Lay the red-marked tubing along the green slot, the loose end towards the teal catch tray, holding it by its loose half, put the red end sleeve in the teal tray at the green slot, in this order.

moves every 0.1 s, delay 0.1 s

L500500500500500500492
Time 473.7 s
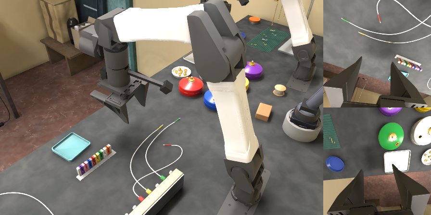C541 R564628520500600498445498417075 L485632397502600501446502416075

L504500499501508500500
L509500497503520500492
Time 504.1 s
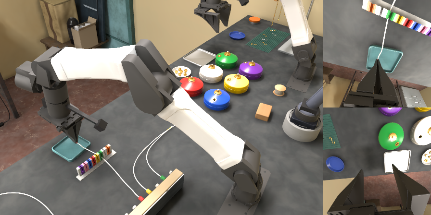C541 R564628520500600498445498417075 L442652391493600504442499419001

L501523499
L501522500496506498510
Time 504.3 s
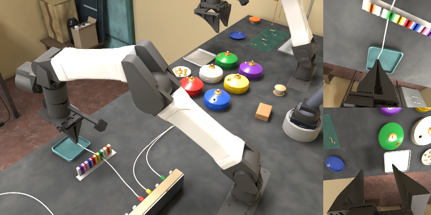C541 R564628520500600498445498417075 L442653391494600504442500419001

hold
hold
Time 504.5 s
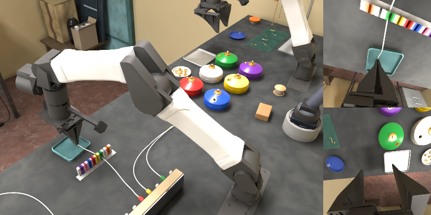C541 R564628520500600498445498417075 L442654391494600504440499420010

hold
L502519500497503498512
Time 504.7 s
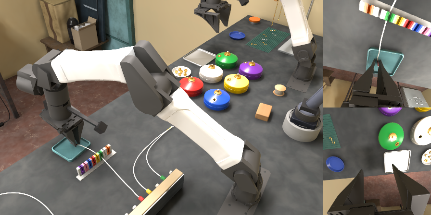C541 R564628520500600498445498417075 L442654391494600503440499420011

hold
hold
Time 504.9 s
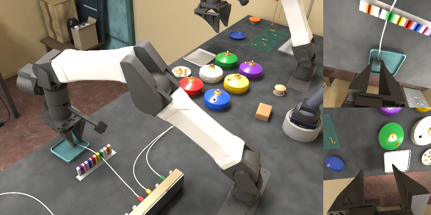C541 R564628520500600498445498417075 L442654391494600503439499421023

hold
L499496501499503503500
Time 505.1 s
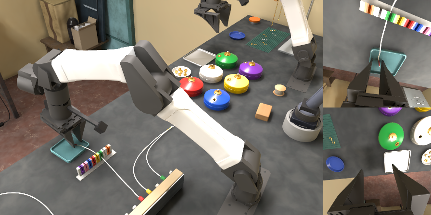C541 R564628520500600498445498417075 L442654391494600503439499421023

L498475501500502507503
L503463496
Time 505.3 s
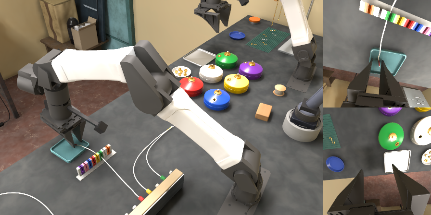C541 R564628520500600498445498417075 L442653391493600503439498421026

L509454491500502505509
L512441486500501506500
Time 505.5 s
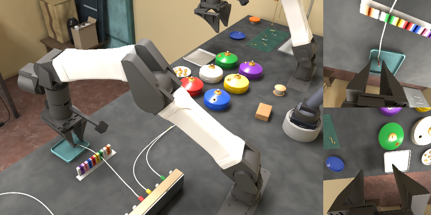C541 R564628520500600498445498417075 L442652391492600503439498421035

L515434481500500506509
L518437479
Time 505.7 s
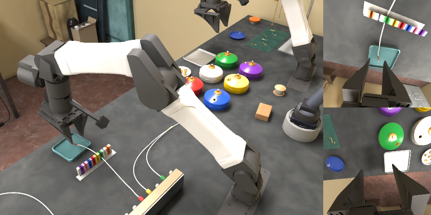C541 R564628520500600498445498417075 L443645390488599505439497421044

L518445478499500503500
L514459480
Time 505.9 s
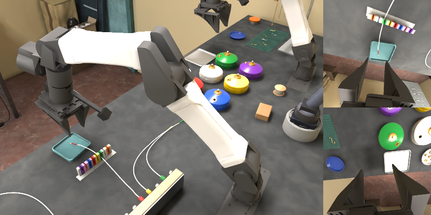C541 R564628520500600498445498417075 L445637389486599506439496421044

hold
L505479490499501502500
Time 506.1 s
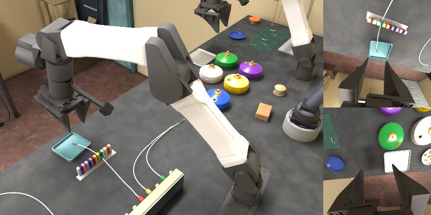C541 R564628520500600498445498417075 L447632386486599505440496420044

hold
hold
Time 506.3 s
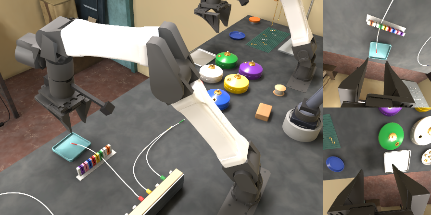C541 R564628520500600498445498417075 L448632386487599505440496420044

hold
hold
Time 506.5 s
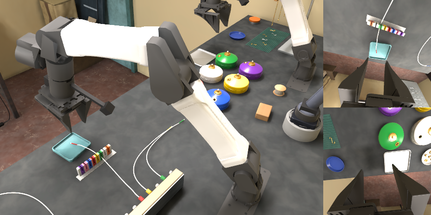C541 R564628520500600498445498417075 L448632386487599505439496420044

hold
hold
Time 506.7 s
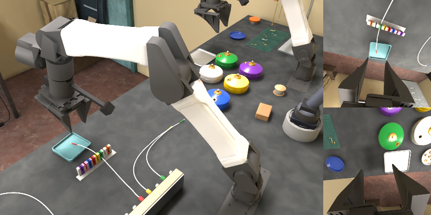C541 R564628520500600498445498417075 L448632386487599505439496421044

hold
hold
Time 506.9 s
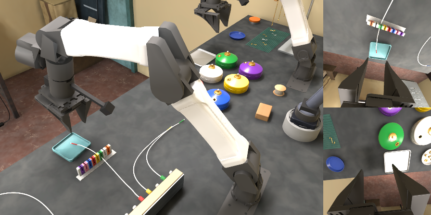C541 R564628520500600498445498417075 L448632386487599505439496421044

hold
hold
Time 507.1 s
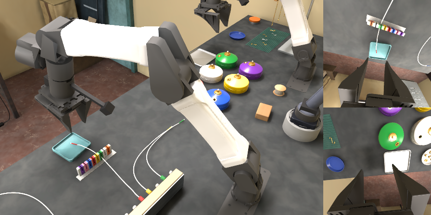C541 R564628520500600498445498417075 L448632386487599505439496421044

done
